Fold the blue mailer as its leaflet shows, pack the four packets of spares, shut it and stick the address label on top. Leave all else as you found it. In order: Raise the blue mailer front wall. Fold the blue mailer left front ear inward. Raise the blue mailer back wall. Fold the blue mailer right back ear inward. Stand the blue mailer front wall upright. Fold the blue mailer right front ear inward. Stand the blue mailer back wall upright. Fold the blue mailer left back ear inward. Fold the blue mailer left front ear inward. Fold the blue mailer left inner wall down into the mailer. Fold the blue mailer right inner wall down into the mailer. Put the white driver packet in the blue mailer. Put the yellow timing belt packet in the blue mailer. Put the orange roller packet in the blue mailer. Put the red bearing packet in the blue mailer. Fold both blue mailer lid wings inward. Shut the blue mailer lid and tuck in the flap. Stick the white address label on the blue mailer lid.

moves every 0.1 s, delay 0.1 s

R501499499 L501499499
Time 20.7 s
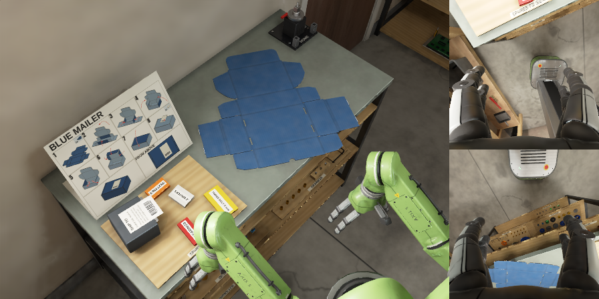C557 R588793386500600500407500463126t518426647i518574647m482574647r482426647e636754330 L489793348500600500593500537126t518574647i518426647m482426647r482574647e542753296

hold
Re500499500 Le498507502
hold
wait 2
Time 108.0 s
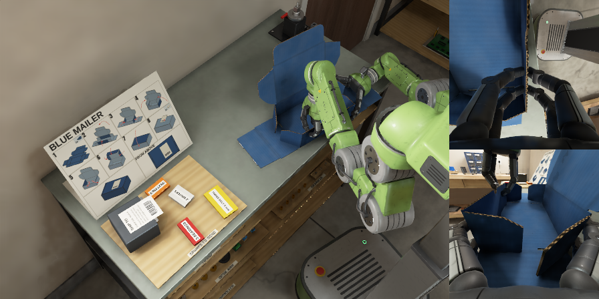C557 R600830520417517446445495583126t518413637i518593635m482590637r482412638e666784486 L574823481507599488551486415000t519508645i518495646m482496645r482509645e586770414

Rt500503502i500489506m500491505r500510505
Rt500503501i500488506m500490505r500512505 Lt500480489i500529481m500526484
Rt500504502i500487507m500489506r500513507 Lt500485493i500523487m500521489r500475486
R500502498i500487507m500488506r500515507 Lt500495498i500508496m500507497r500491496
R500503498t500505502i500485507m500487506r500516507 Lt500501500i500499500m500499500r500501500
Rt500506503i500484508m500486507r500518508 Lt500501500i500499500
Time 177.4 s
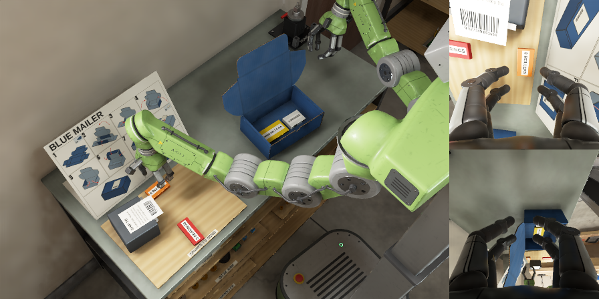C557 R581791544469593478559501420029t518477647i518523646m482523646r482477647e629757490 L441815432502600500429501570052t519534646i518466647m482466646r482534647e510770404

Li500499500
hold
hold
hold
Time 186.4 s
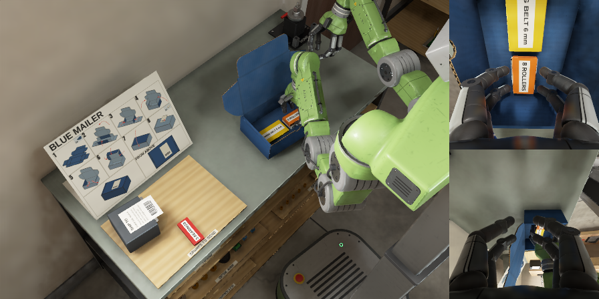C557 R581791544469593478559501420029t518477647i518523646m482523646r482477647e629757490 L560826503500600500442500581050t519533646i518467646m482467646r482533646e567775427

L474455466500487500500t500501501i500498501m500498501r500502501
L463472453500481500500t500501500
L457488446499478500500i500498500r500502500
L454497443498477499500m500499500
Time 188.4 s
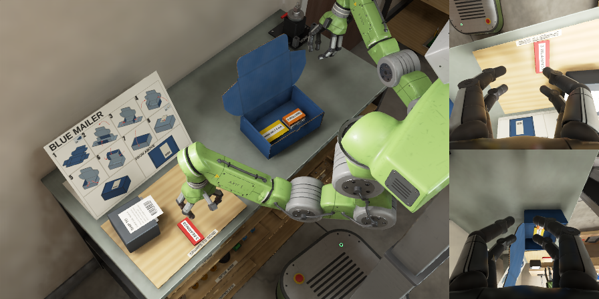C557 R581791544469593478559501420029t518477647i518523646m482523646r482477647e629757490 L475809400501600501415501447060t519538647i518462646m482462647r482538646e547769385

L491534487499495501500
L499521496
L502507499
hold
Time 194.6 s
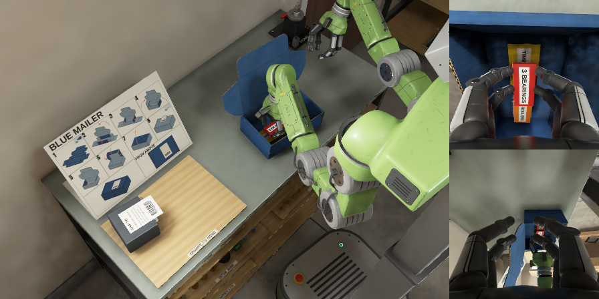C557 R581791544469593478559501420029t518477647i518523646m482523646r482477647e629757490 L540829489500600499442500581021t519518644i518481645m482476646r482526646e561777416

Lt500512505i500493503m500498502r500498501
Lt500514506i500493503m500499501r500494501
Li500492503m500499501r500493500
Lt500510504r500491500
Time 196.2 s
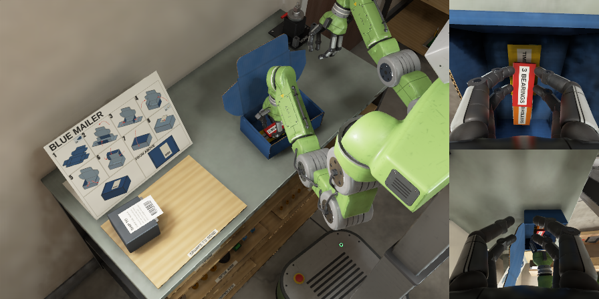C557 R581791544469593478559501420029t518477647i518523646m482523646r482477647e629757490 L540829489499600500442499581031t518524647i518477646m482473648r482524647e561778415

L496499496m500513496r500489496
L493500493500500499500m500514496
L492501492i500501500m500514496
L493503493m500515496r500488496
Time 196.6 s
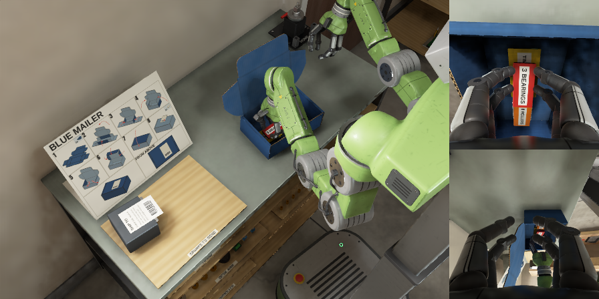C557 R581791544469593478559501420029t518477647i518523646m482523646r482477647e629757490 L538829487500600500441500581030t518523647i518477646m482474647r482525647e560778414

L495503495t500499499i500501501
L497504496m500516496r500487496
Li500500501
Lr500486496
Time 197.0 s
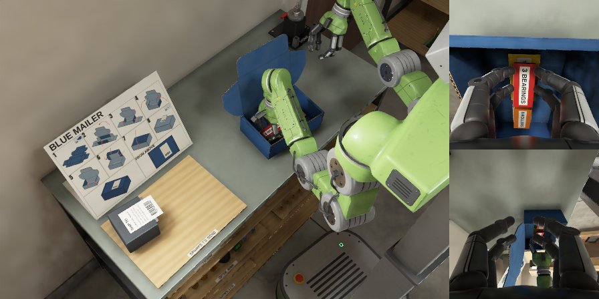C557 R581791544469593478559501420029t518477647i518523646m482523646r482477647e629757490 L536829486500600500441500581029t518523646i518478646m482474647r482526647e560778413

Lm500516495
Lm500517495r500485495
Lt500503500i500494501m500513496r500489496
L499502497t500505500i500492501m500511496r500491496
L499501497r500490496
Lt500509500i500492500m500506496r500495497
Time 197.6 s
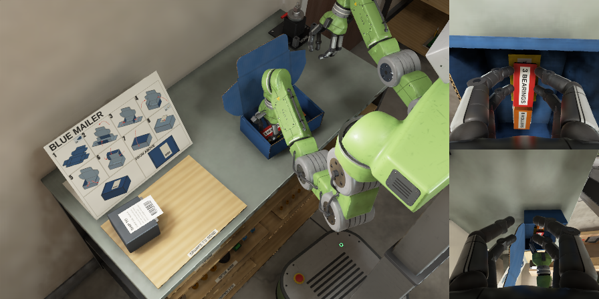C557 R581791544469593478559501420029t518477647i518523646m482523646r482477647e629757490 L536829486500600500441500581036t518525646i518474647m482475647r482526646e560778413

L500499499t500508501i500495500m500504498r500496498
Lt500505501i500497500m500503498r500497498
L501495499t500500501m500501499r500498499
L500479499t500498500m500500499r500499499
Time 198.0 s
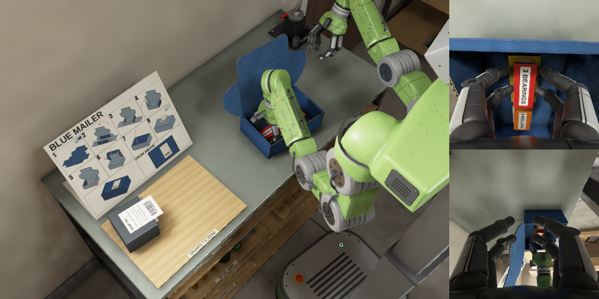C557 R581791544469593478559501420029t518477647i518523646m482523646r482477647e629757490 L536830486500600500441500581051t518534647i518467647m482474645r482527645e560778413

L499462498t500498500i500501500r500499500
L494451494502498498500m500499500
L487452487503495496500t500496499i500504499m500499501r500501501
L474463476506490492500i500505499m500501501r500498501
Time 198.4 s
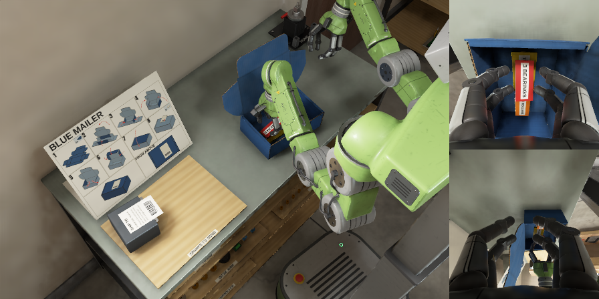C557 R581791544469592478559501420029t518477647i518523646m482523646r482477647e629757490 L535817485501600501441499581049t518532647i518468647m482474644r482527645e559773413

L462476467508486489500t500492498i500512497m500509499r500491499
L456485462509484487500t500496500i500504500m500502501r500498501
L455486464509485487500t500495499i500506499m500505499r500495499
L454484472509490488500t500488497i500516496m500515496r500485496
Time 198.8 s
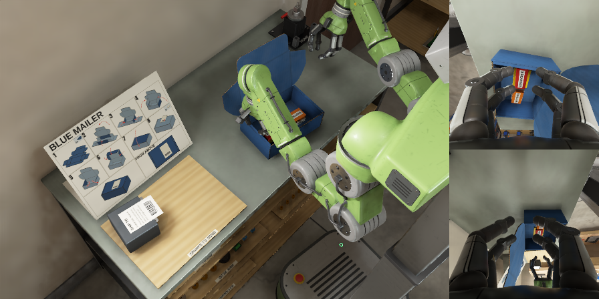C557 R581791544469592478559501420029t518477647i518523646m482523646r482477647e629757490 L522805474513598513427500569033t518526646i518476645m482478645r482522645e554767404

L453482484508497491500t500498501i500501501m500500501r500500501
L454479505506508495500t500496500i500507499m500506499r500493499
L457478522504517499500t500505502i500492503m500491503r500509503
L463479528503519501500t500503501m500494502e458470534
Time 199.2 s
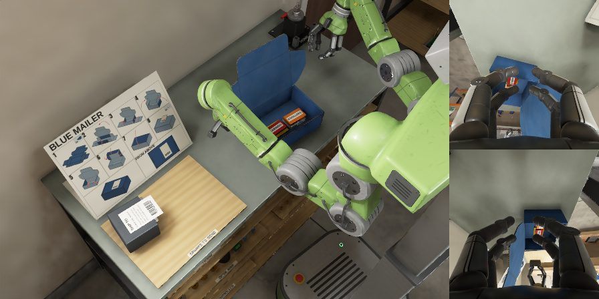C557 R581791544469593478559501420029t518477647i518523646m482523646r482477647e629757490 L503798468526593525425503566022t518520646i518482645m482483645r482517645e543761404

L471482524503517502500
L485489513502510502500
L497495504r500501500
hold
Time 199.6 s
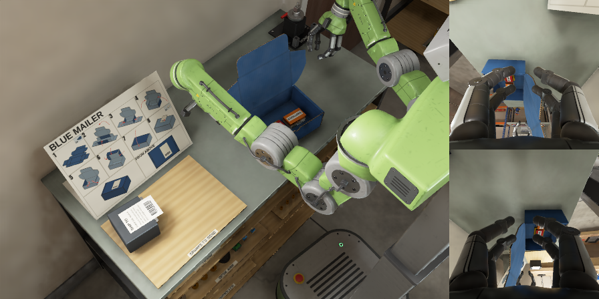C557 R581791544469593478559501420029t518477647i518523646m482523646r482477647e629757490 L490791478532592522442501581030t518523646i518477647m482477647r482523647e529751415

hold
hold
hold
L500501500
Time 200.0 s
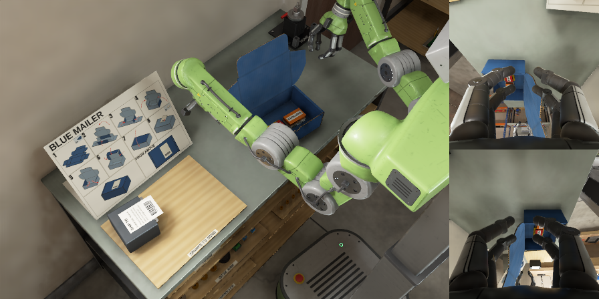C557 R581791544469593478559501420029t518477647i518523646m482523646r482477647e629757490 L491791478531593522442500581030t518523647i518477647m482477647r482523647e529751415

hold
hold
hold
R501499499 L501499499
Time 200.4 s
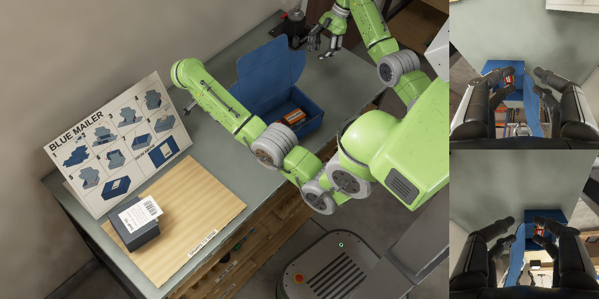C557 R581791544469593478559501420029t518477647i518523646m482523646r482477647e629757490 L491791478531593522442500581030t518523647i518477647m482477647r482523647e529751415

R500499500 L500499501 B499500500
R498499502 L499500503 B497500500
R497499504 L497500504 B494500500
R496499505 L496499505e494494506 B491500500
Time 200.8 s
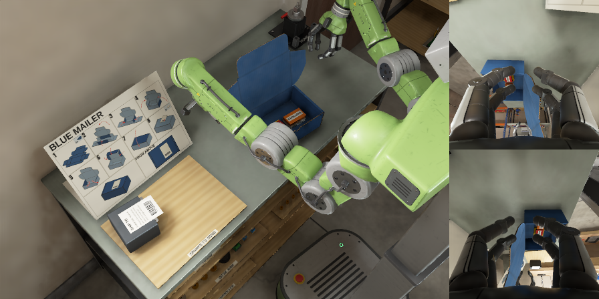C557 R581791544469593478559501420029t518477647i518523646m482523646r482477647e629757490 L490791479531593522442500581030t518523647i518477647m482477647r482523647e529751416

R496499506 L496498506 B489500500
R495498507 L495498507 B488500500
R493498509 L494499509 B487500500
R492499511 L492499511 B485500500
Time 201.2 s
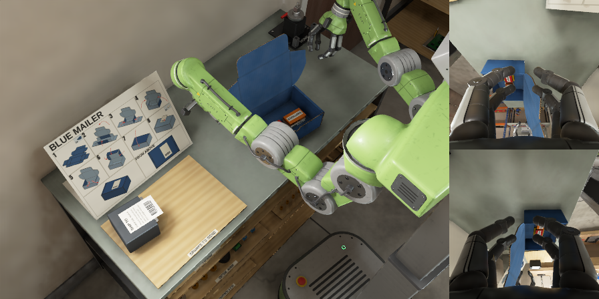C557 R581791544469593478560500420029t518477647i518523646m482523646r482477647e630756490 L491791478531593522442500581030t518523647i518477647m482477647r482523647e529749415

R491500512 L491499512 B484500500
R491499511 L491499512 B484500500
R492498510 L492499511 B484500500
R492499511 L492499511 B484500500
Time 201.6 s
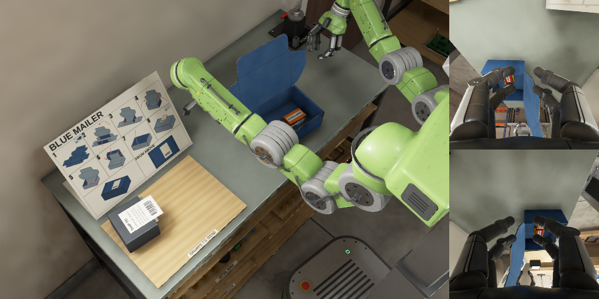C557 R581791544469592477560500420029t518477647i518523646m482523646r482477647e630755490 L491791478531593522442501581030t518523647i518477647m482477647r482523647e529747414

R492499511 L492498511 B484500500
R493499510 L492498510 B485500500
R494499509 L493499509 B486500500
R494499508 L494499508 B488500500
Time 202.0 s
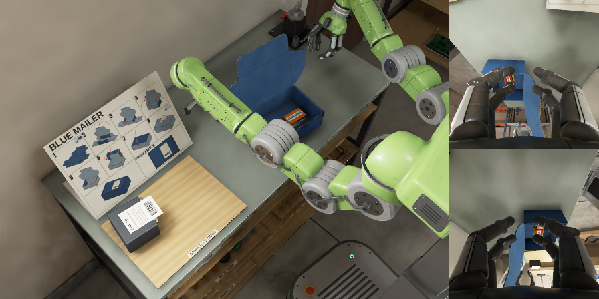C557 R581791544469592477560500420029t518477647i518523646m482523646r482477647e631752490 L491791478531593522442500581030t518523647i518477647m482477647r482523647e529744413

R495499506 L495499506 B490500500
R496499504 L497499505 B492500500
R498499503 L498500503 B495500500
L499499502 B497500500
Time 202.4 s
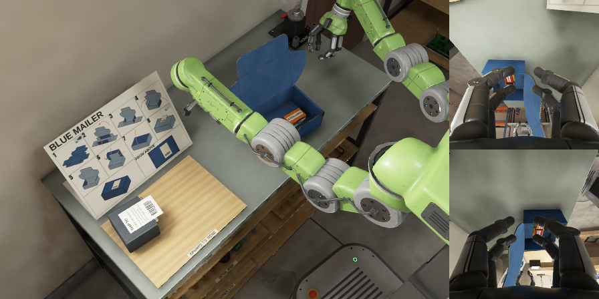C557 R581791544469592478560500420029t518477647i518523646m482523646r482477647e632750489 L491791478531593522442500581030t518523647i518477647m482477647r482523647e529742412

R500499500
hold
hold
hold
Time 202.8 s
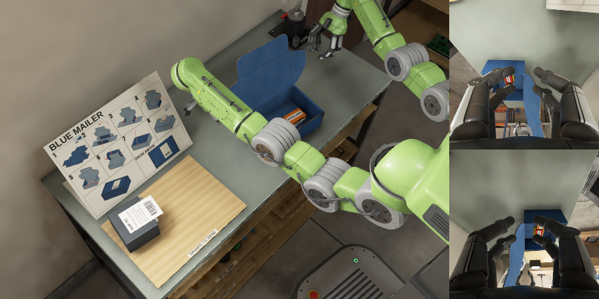C557 R581791544469593478560501420029t518477647i518523646m482523646r482477647e632749489 L491791478531593522442500581030t518523647i518477647m482477647r482523647e529741412

R496499499499500499500t500502500m500499500r500501500 L501499504499501500500t500499500i500502500m500502500r500498500
R491499499t500503499i500497499m500496499r500505498 L501500510499501499500t500497499i500505499m500505499r500495499
R488499500498501499500t500507498i500492498m500491498r500510497 L501500514498501499500t500499500i500501500m500501500r500498500
R487501500498501498500t500500501i500499500m500499500r500501500 L501501513498501499500t500497500i500505499m500505499r500495499
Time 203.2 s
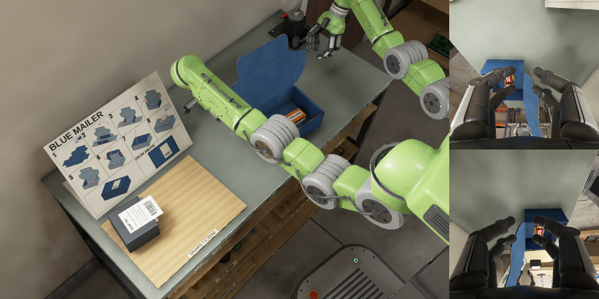C557 R579791544470593477559499420027t518479647i518522646m482522646r482478647e631747490 L491791480531593521443501582028t518522646i518478646m482478647r482522646e528739414

R488500500t500498501i500501501r500497501 L500499514499501499500t500500501i500499500m500499500r500501500
R489499499499500498500t500499501m500502501r500497502 L502499513499501499500i500500501m500501500r500500501
R485499493t500502499i500499500m500498500r500502500 L512498512499501500500t500499500i500501500m500502500r500499500e500488513
R480498485t500507498i500493498m500492498r500509498 L523498513t500494498i500508498m500508498r500492498e511512510
